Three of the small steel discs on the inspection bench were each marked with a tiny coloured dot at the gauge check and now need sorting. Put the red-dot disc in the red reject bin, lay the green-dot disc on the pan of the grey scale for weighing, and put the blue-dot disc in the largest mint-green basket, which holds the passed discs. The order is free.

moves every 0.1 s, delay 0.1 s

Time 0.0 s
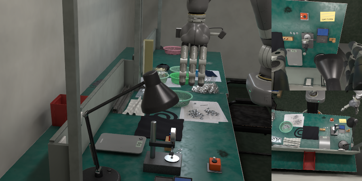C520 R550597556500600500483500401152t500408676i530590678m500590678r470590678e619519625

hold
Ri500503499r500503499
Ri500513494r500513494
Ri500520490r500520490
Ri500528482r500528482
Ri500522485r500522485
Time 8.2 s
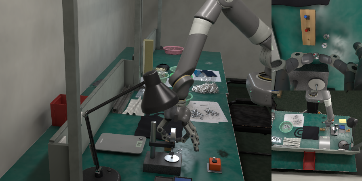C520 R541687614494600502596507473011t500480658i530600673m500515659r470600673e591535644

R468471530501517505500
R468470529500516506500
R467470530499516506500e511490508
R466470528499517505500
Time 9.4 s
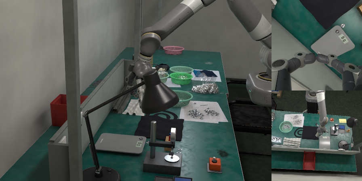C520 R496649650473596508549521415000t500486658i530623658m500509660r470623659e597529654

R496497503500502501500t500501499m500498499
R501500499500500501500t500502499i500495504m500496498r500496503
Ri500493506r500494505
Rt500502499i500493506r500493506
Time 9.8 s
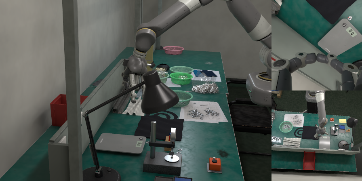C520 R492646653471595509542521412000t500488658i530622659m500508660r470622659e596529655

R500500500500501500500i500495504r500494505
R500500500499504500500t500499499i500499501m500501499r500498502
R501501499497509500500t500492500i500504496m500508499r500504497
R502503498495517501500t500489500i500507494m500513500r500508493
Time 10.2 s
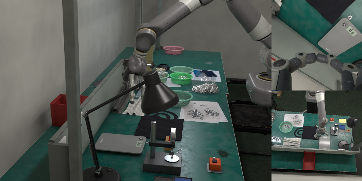C520 R492647653471595509538520410000t500487658i530617663m500508660r470617664e596530654

R504505498493524501500t500490500i500507494m500512500
R505507497492528501500
R506509496491531501500r500505496
R507511495491532501500
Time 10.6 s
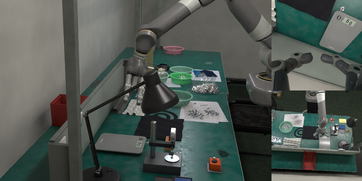C520 R494649652473596509501509400020t500477658i530624657m500521660r470621660e596530650

R508512495491532501500t500499500r500503497
R507513495492532501500
R508514495492532501500
R509515494492532501500
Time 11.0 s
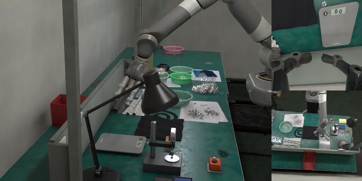C520 R497655649476597509452496412022t500476658i530625657m500521660r470625657e595532644

R509516494492532501500
R509516493493532501500
R510516493493532501500
R510517493493532501500
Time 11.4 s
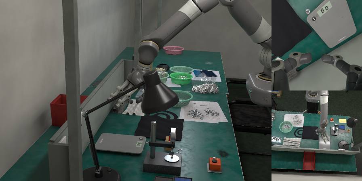C520 R501662646479597509416486447022t500476658i530625657m500521660r470625657e593534638

R510517494493532502500e499507480
R510516493493532502500
R511516492494532501500
R511516493494532501500
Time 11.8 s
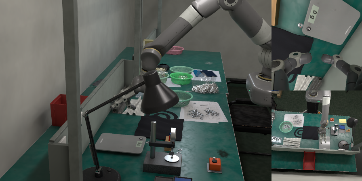C520 R506669643481598509402481497022t500476658i530625657m500521660r470625657e593537629

R511516493494532501500
R511516493494533501500
R510516493494533501500
R510517493495532501500
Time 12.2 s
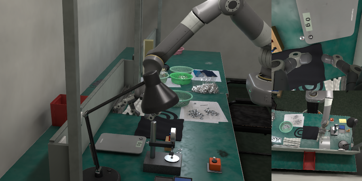C520 R510677640484598509414481547022t500476658i530625657m500521660r470625657e592541622

R510516493495532501500
R510516493495532501500
R509516494495532502500
R508516494496533502500
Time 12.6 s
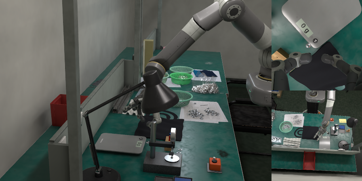C520 R515684637486599509448486584022t500476658i530625657m500521660r470625657e592546614

R508515494496532501500
R506515495496530501500
R504514498497527501500
R503510499498520501500
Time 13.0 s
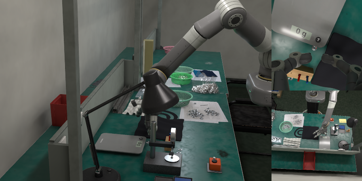C520 R518691635489599509494491599022t500476658i530625657m500521660r470625657e592553606

R501506499499512501500
R500503500499505500500
R500500500
hold
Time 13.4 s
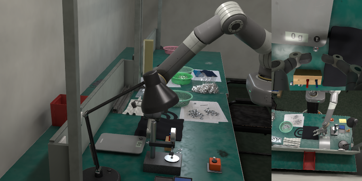C520 R518693634490599509511492599022t500476658i530625657m500521660r470625657e591555605

hold
R500507500
R499515501
R499522501
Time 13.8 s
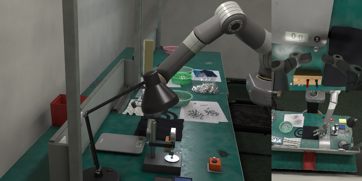C520 R518694634490599509510493599022t500476658i530625657m500521660r470625657e591555605

R500525500
R500520500
R500512500
R500505500
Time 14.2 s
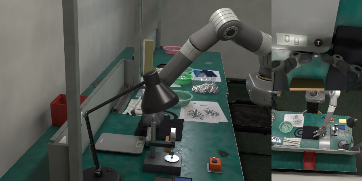C520 R518704634490599509510492599022t500476658i530625657m500521660r470625657e587562605

hold
Rt500499502
Rt500503502m500495500
hold
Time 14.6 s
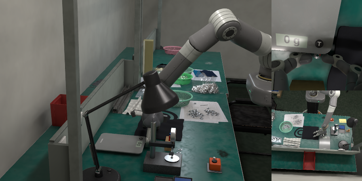C520 R518705634489599508510493599021t500477656i530625657m500521660r470625657e586562606

hold
Rt500503501m500495500
Rm500495500
Rt500503501m500495500
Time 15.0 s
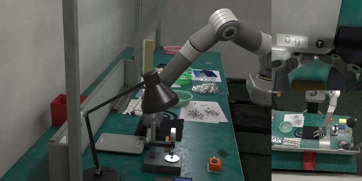C520 R518705634489599508510493599012t500480657i530625657m500516660r470625657e586562606

Rt500500501i500499501m500498499r500499501
Rt500502499i500494505m500494497r500494505
R501501502i500493506r500493506
R501497502501500500500i500492506r500492506
R501493501t500503499i500492506r500492506
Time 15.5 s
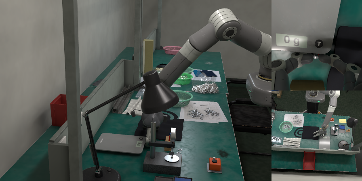C520 R518704635489599508510493599011t500480657i530618662m500515660r470618662e587561605

R501490500i500492506r500492506
R501488500i500492505m500494497r500492505
R502486500i500492505r500492505e508493495
R502489499i500492505r500492505e506495495
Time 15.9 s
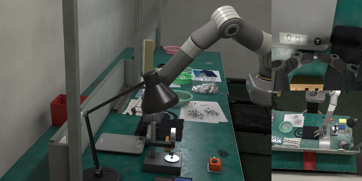C520 R518700635489599509510492599011t500480657i530610668m500514660r470610668e588559605

R501495499i500493504r500493504
Ri500494504r500493504
R500500501
hold
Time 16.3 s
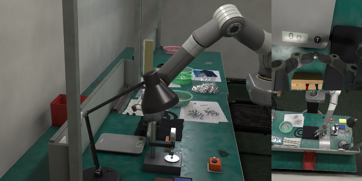C520 R519698634489599509510492599011t500480658i530601673m500514660r470601673e590558604

R499496501500500501500
R496491503500499502500
R490483507500498503500
R483474512500498504500
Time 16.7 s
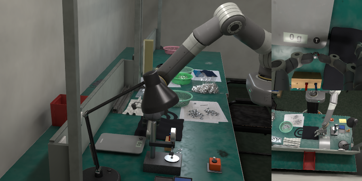C520 R517694636486599509509492599011t500480658i530601674m500514660r470600674e591555605

R476467516500498505500
R472463519500497505500
R470463521500497505500
R470463521500498505500
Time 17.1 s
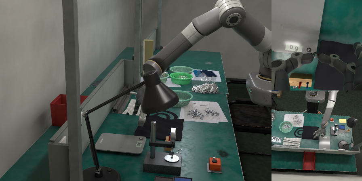C520 R506680643480598508506493600011t500480658i530601674m500514660r470600674e591549610

R469463521500498505500
R469464520500498504500
R468465521500498504500
R467466522500498504500
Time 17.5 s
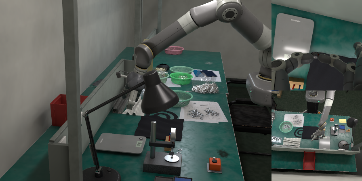C520 R490662653472596507503493600011t500480658i530601674m500514660r470600674e590545619

R466466523500498504500
R466467522500498504500
R465470522500498504500
R463472523500498505500
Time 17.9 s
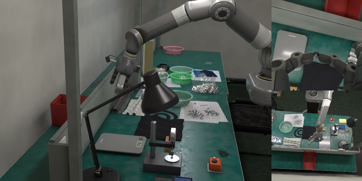C520 R475647663467594507500493600011t500480658i530601674m500514660r470600674e585547628

R461475524500498505500
R460479526500498505500
R458487527500498505500
R457495527500498506500
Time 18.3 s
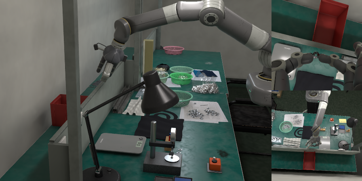C520 R457638675461592506498492600011t500480658i530601674m500514660r470600674e576556639

R457506526500498507500
R458516525501497507500
R462525523501497507500
R468531520500497508500
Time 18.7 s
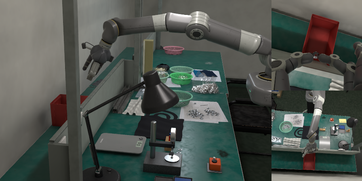C520 R439644686454588506494491599011t500480658i530601674m500514660r470600674e567576655

R477528515500498508500
R487520508500498506500
R494512503500499504500
R497505501500500503500
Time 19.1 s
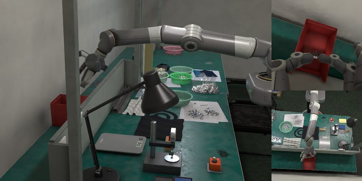C520 R433653690447585504492490599011t500480658i530601674m500514660r470600674e565586662

R499501500
hold
hold
R503505498499499499500
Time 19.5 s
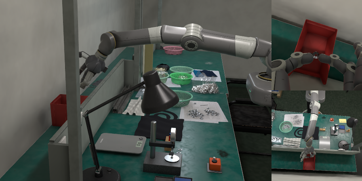C520 R433653690446584504492490599011t500480658i530601674m500514660r470600674e565585661

R505510497498498498500
R504516498498498498500
R503521499
R501519500
